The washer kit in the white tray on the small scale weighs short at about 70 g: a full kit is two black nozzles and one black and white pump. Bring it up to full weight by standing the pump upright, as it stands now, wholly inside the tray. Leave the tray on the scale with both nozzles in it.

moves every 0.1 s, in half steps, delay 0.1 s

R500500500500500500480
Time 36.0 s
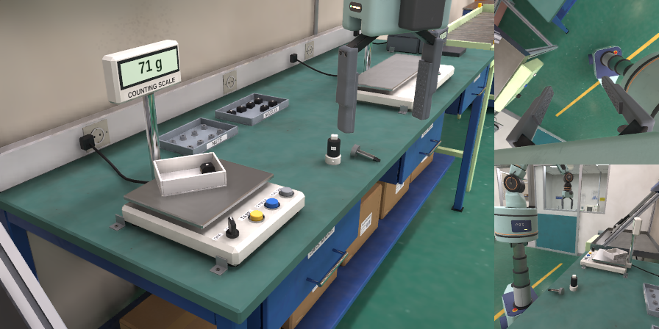C525 R537544367500600500593500538080e597411367

R502502506
R504504518503498501500
R509512542506496504500
R515522569508494505500
R521532597509492507500
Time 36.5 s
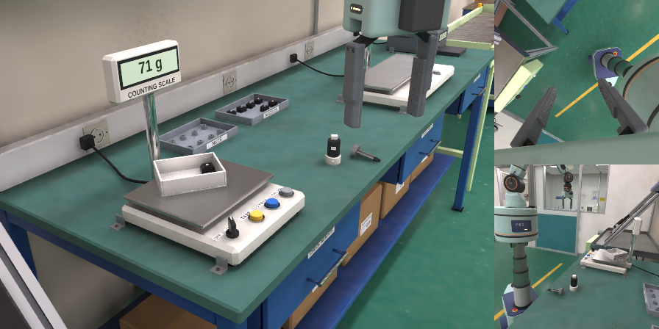C525 R537545371499600502592500539060e597411368

R526540616509492507500
R528542628511492507500
R529544632511492507500
R530544634511490507500
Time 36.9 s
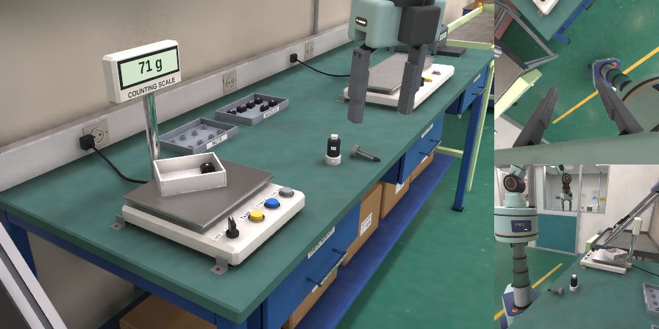C525 R541551387495600506590502543060e596413373

R528546635511490507500
R531546636511492507500
R528546635511492507500
R527546633511492507500
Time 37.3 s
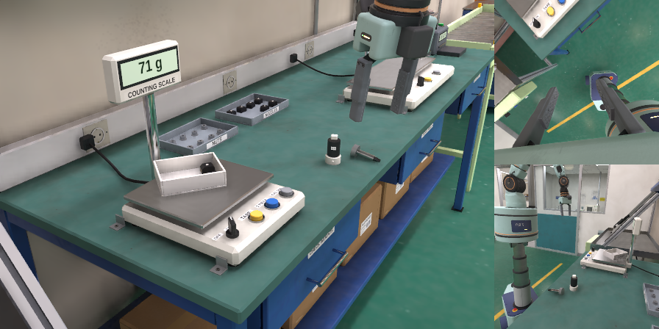C525 R545559409491599511588502547060e592416383

R527546633511492507500
R525546633512492509500
R526548635512492509500
R526548635512490509500
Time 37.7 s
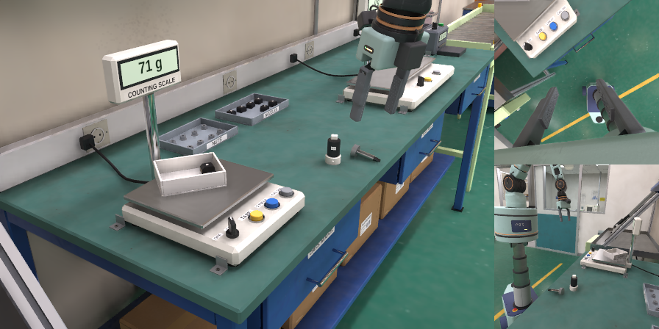C525 R549566431487598516586503551060e590422396

R527548633511492507500
R525548633511492507500
R525550632511492507500
R523552632511492507500
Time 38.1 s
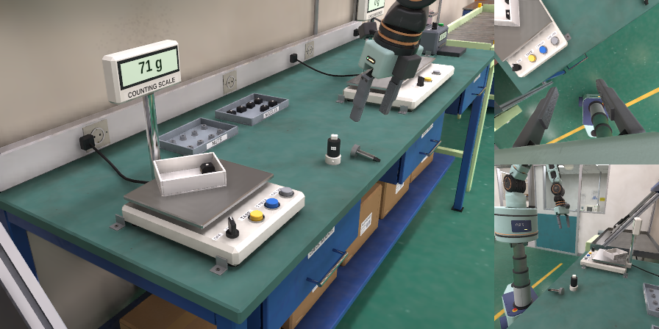C525 R554574452482596521583503556060e591430411

R523552632511492507500
R520552631512492509500
R520552631512490509500
R520556629512490509500
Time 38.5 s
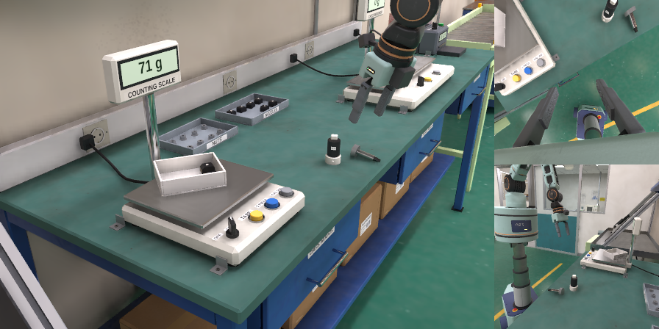C525 R557583474477594526580503560060e595441427

R520558629511492507500
R517560628511492507500
R513562627511492507500
R509564624511492507500
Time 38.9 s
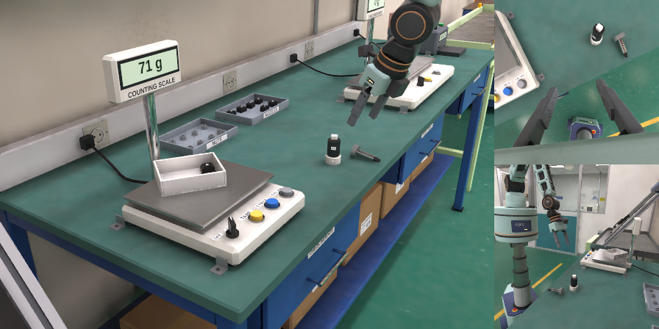C525 R560594498472591531576502565060e607458445

R505568619512492509500
R498566605512492509500
R493564586512492509500
R489552562511492507500
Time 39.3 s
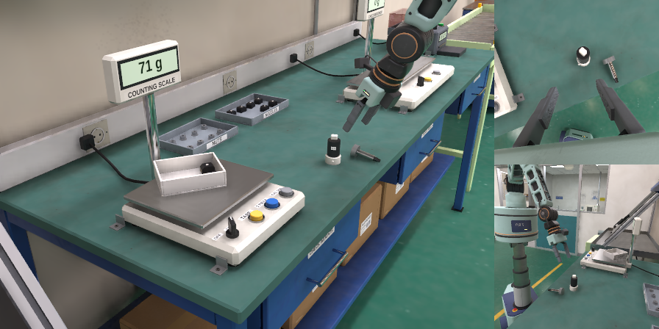C525 R561605517466588535573501568060e616476455

R487538539508494505500
R488522519506496504500
hold
R499502503
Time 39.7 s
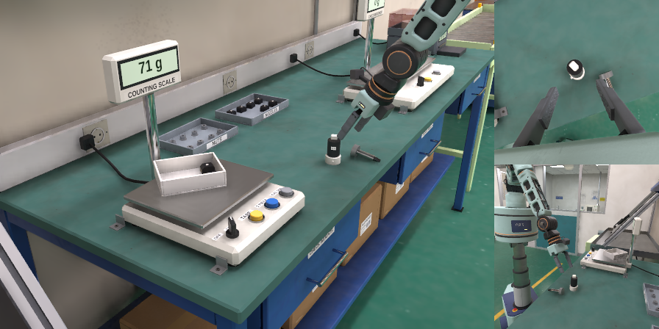C525 R560611524463585537571500570060e618484457

hold
hold
R497508503
R492518507
R482540515
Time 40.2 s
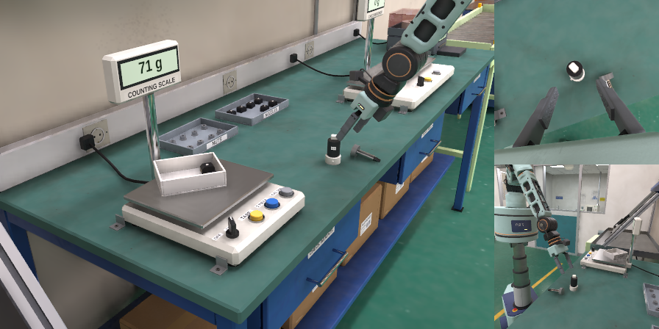C525 R559612524462585537571500571060e618485458

R475556524
R468568529
R469568531
R474560527
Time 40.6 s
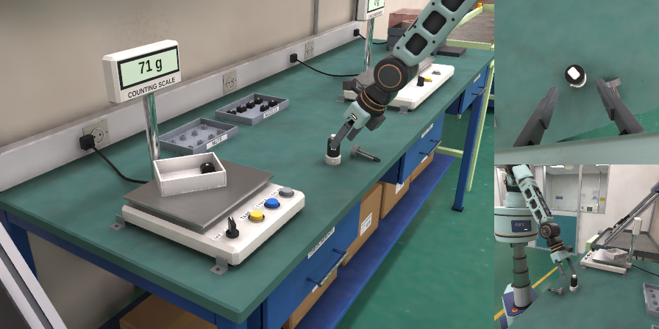C525 R556620527463585537571500571060e618496459

R479550523e506584500
R485536516
R491524510
R496510506
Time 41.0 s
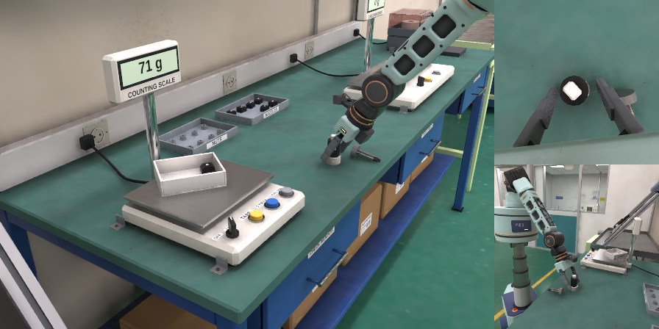C525 R552629531463585537571500571060e618510459

hold
hold
R500498500500500500472
hold
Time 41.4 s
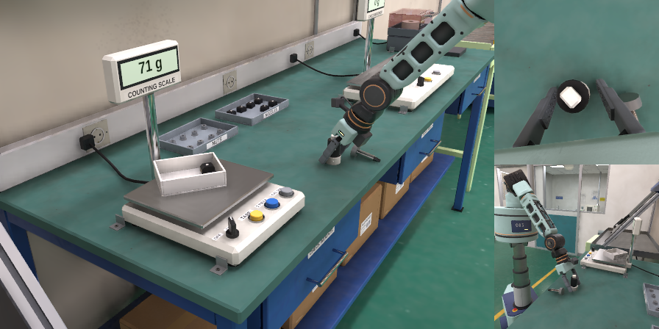C525 R551630532462585537571500571060e618513459

hold
hold
hold
hold
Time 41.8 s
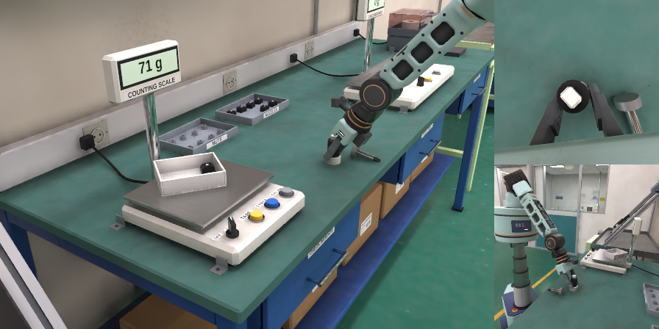C525 R551630532463585537571500571034e618513459

hold
R500500500500500500497
hold
hold
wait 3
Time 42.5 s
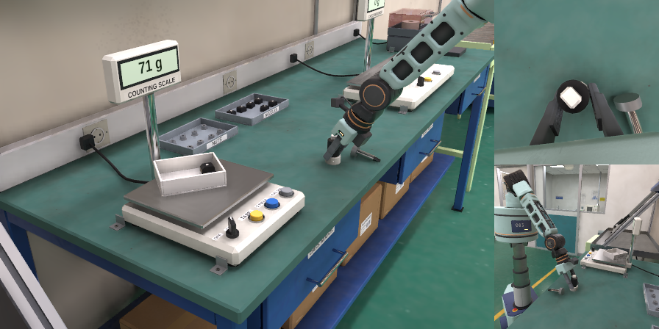C525 R551630532463585537571500571034e618513459

R500490500
R500478500
R500454500
R499432498
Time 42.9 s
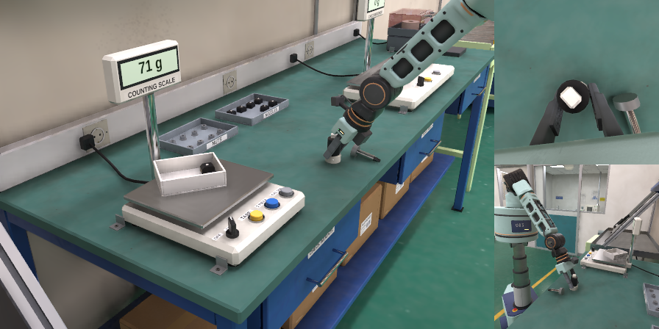C525 R551628532463585537571500571034e618510459

R499412498
R499400498
R502406499
R501420497
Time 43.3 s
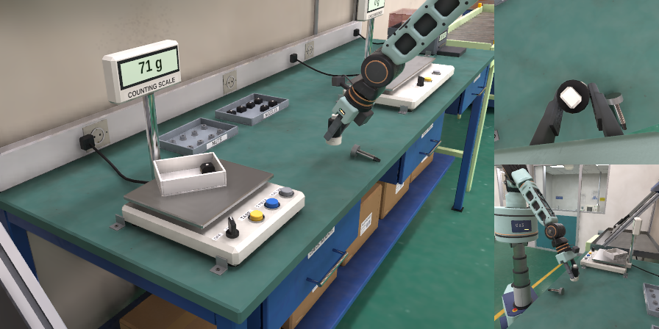C525 R551613532463585537571500571034e619496459

R501442497
R497462499
R497478499
hold
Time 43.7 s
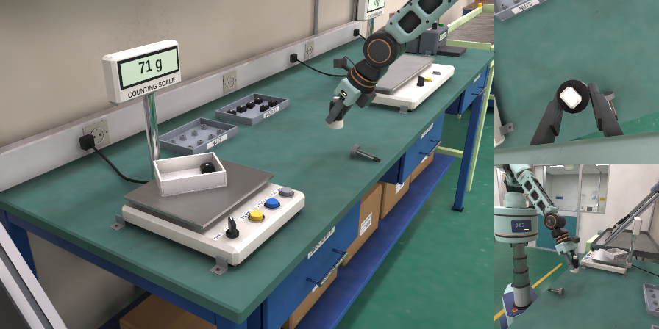C525 R551606532463585537571500571034e621490459

hold
hold
hold
R504498501
R499498496
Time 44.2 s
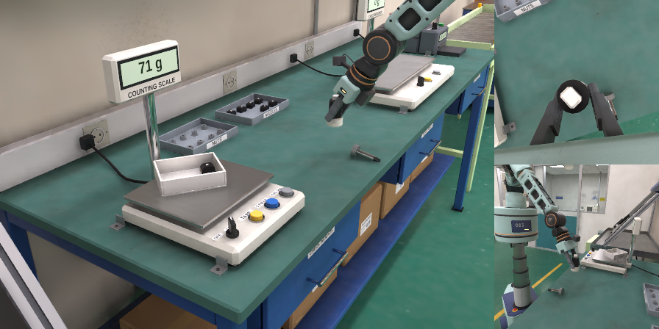C525 R551605532463585537571500571034e621489459

R488494491
R466490476
R441486460
R415484444
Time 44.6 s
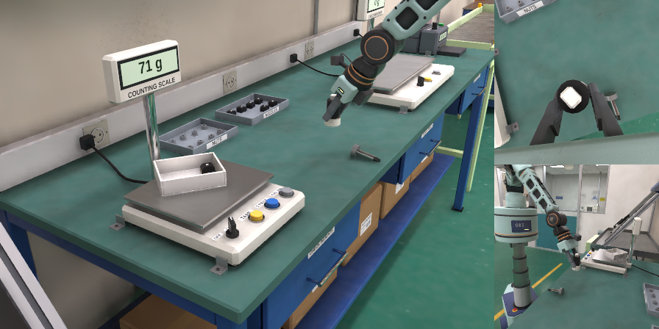C525 R547604529463585537571500571034e616487458

R396480432
R385480419
R381480420
R379486421
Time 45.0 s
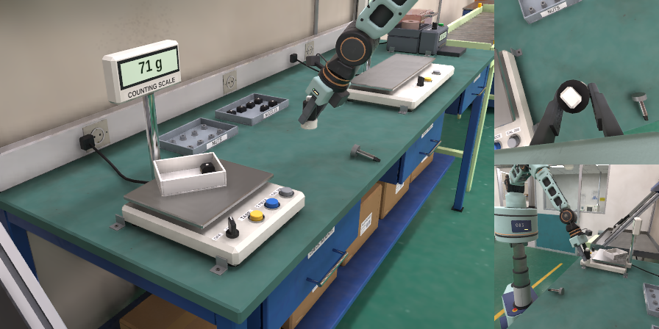C525 R531601519462585537571500571034e603482452

R381486424
R379486421
R379488421
R379492419
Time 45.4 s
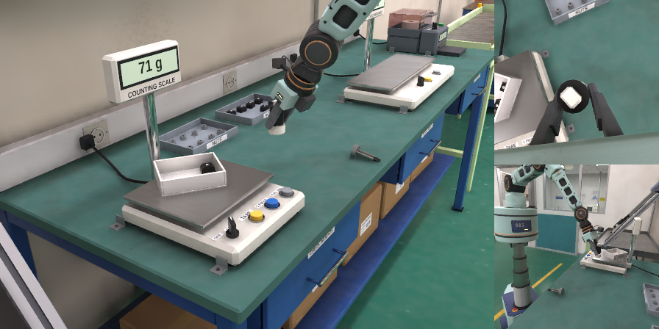C525 R512600506463585537571500571034e585479442

R379494419
R377496415e423522436
R376496418
R379500419
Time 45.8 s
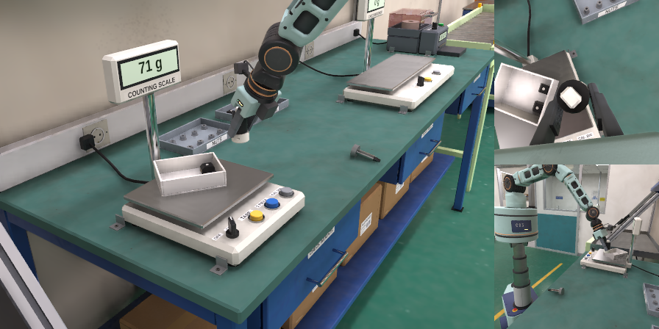C525 R492599493463585537571500571034e570481431

R382502422
R391506425
R406510434
R426514450
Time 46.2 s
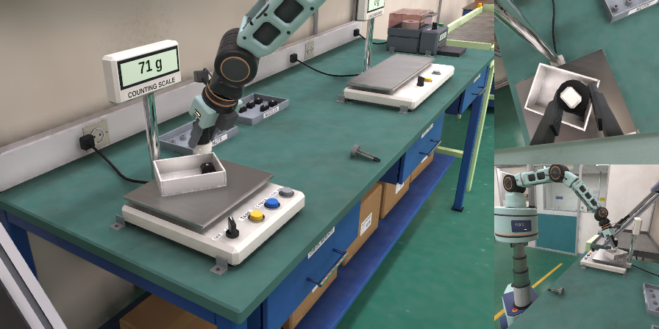C525 R473600481463585537571500570034e560488422

R451514465
R471510479
R486506490
hold
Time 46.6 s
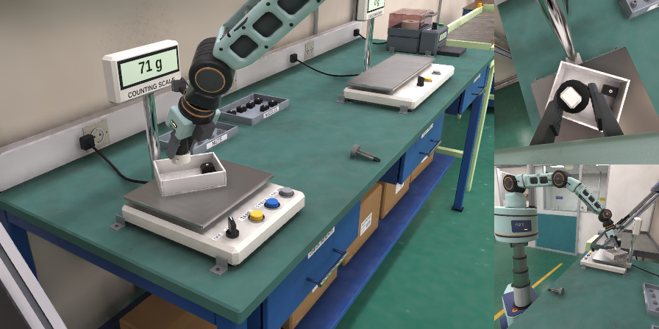C525 R464602475463585537571500571034e555496416

hold
hold
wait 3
R504496501
hold
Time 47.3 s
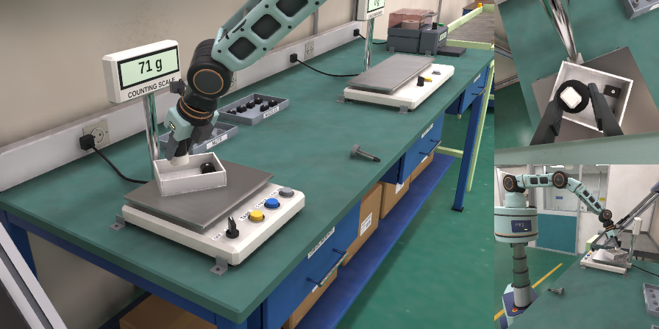C525 R464602475463585537571500571034e555497416

hold
hold
hold
hold
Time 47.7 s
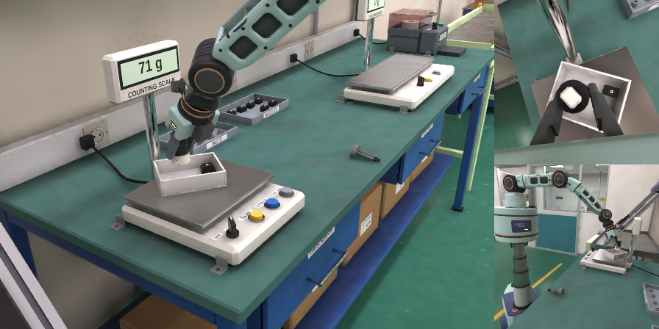C525 R464602476463585537571500571034e555496417

R501498497
R500502500
R501512502
R501522504
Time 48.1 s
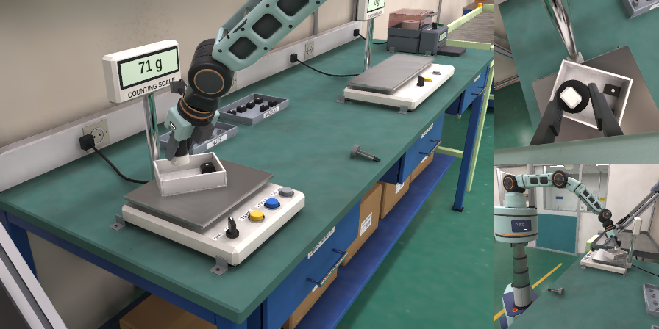C525 R464602475463585537571500571034e555496416

R503532501
R501538502
R500540500
R499534496
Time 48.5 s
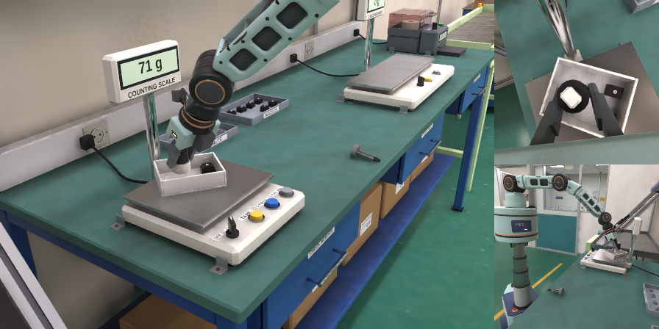C525 R464609476463585537571500571034e555502417

R501526496
R501518497
R502512499
R500508500
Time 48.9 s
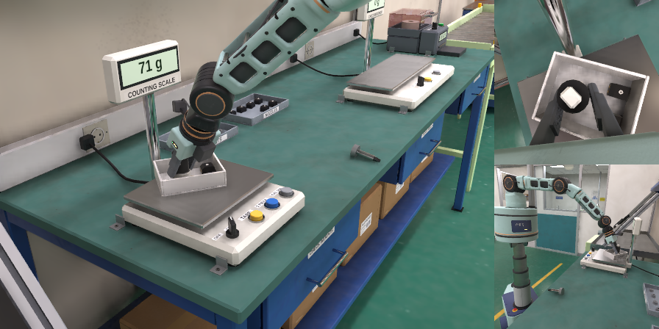C525 R464612475463585537571500571034e555506416

hold
hold
hold
R499502498500500500518
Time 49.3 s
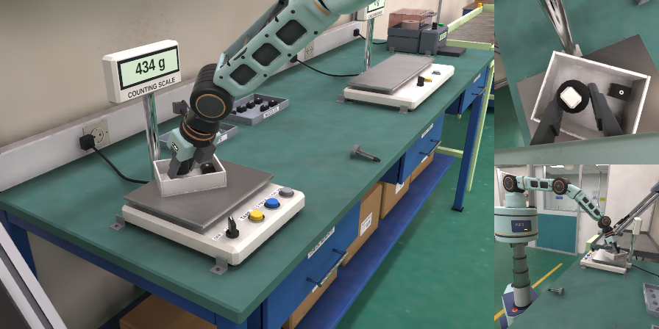C525 R464613475463585537571500571034e555506416

hold
hold
hold
hold
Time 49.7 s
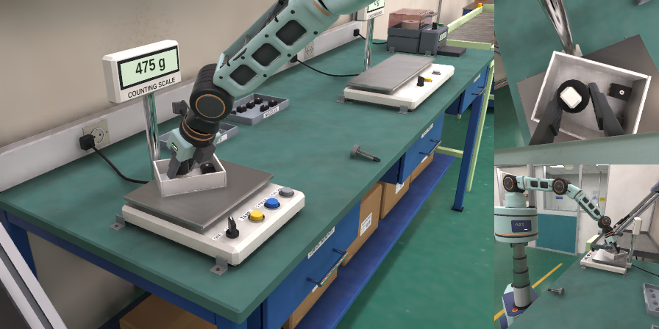C525 R464613475463585537571500571053e554507416

R502498499
hold
R505492496
R507482491
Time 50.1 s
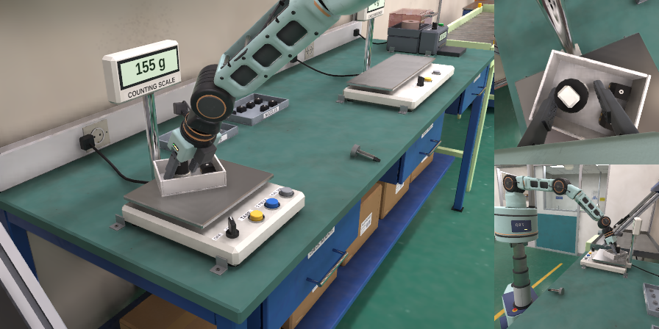C525 R465613475463585537571500571052e555507416

R516458479
R526440471500500500528
R534418464
R544406458
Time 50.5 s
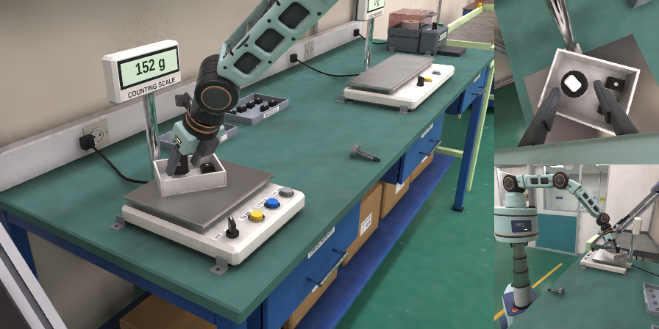C525 R467607472462585537571500571052e554498415

R554404455
R559412453
R558430455
R551446460
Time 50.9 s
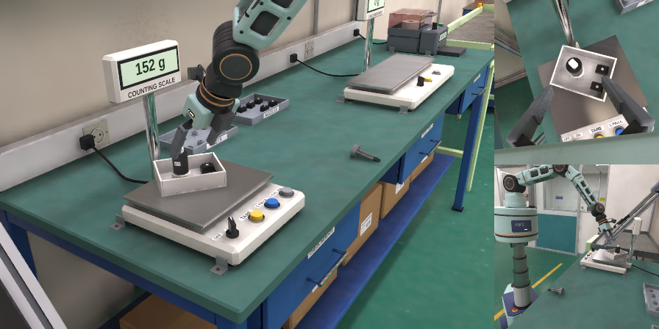C525 R476590464462585537571500571080e554471406

R540464468
R527476480
R515488488
hold
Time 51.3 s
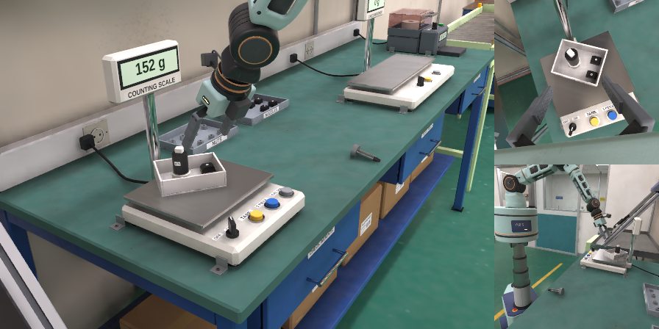C525 R482586460462585537571500571080e555463401

hold
hold
hold
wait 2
R497500499
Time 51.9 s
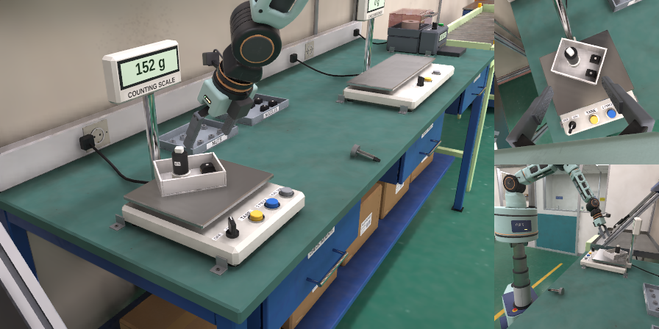C525 R482585460462585537571500571080e555463401

hold
R499498496
hold
R500498500
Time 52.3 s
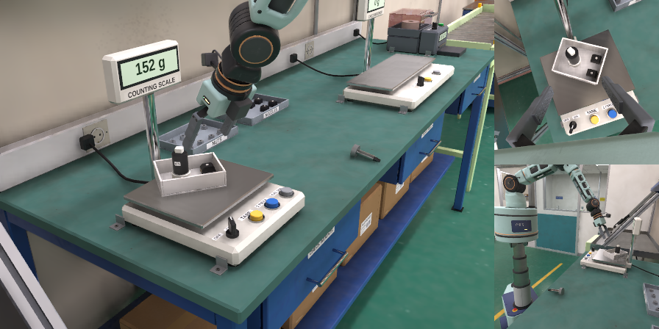C525 R481586459462585537571500571080e555463401

R501500504
hold
hold
hold
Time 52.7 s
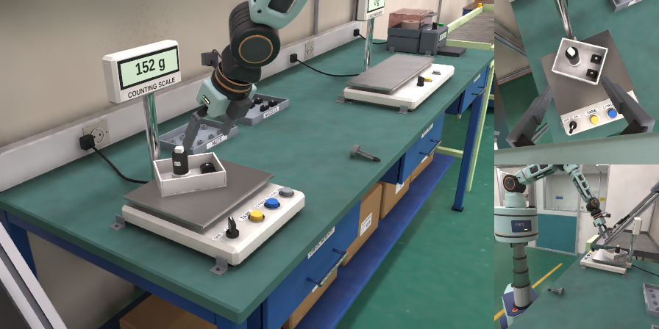C525 R482585459462585537571500571080e555463401

hold
hold
hold
hold
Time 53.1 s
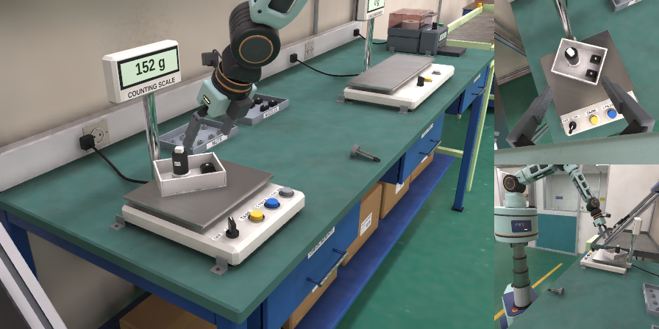C525 R482586460462585537571500571080e555463401

hold
hold
hold
hold
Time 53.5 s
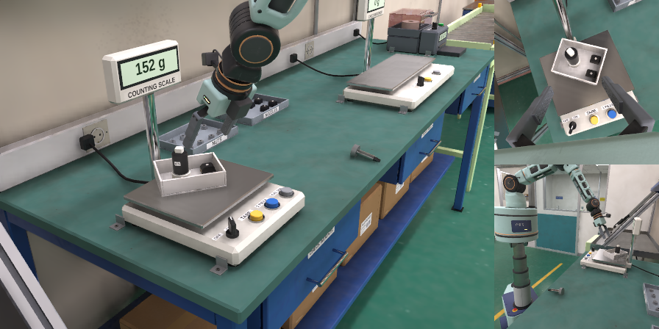C525 R482586460463585537571500571080e555463401

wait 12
R499500496
hold
hold
hold
hold
R501498502
done
